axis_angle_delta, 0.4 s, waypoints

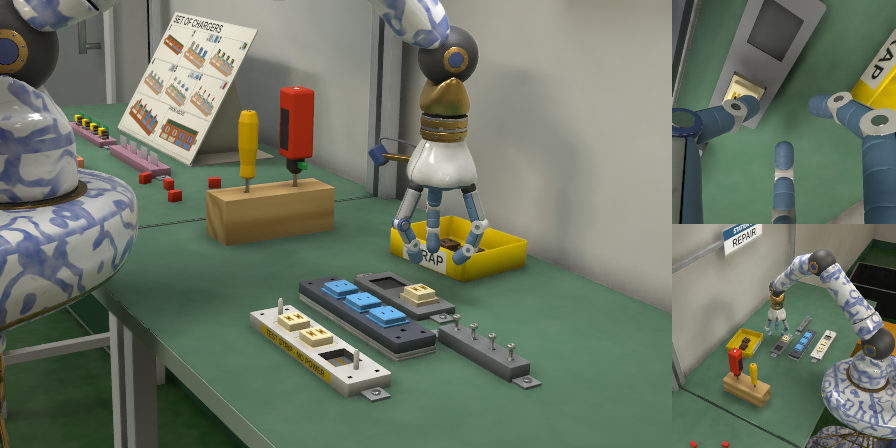R 436 -356 66, 0 0 -100, 91 -42 0, 46, tips 0 -31 146, 27 15 147, -26 15 146. Base. Camera -674 -937 467, 80 53 -28, 56 -83 3

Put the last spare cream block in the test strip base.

position: -3.8 -0.5 -1.3; rotation: 0.38 0.92 -0.04 0.5; gripper: 4.6; thumb: 0.0 0.0 0.0; index: 0.0 0.0 0.0; middle: 0.0 0.0 0.0
base: 0.0 0.0 0.0
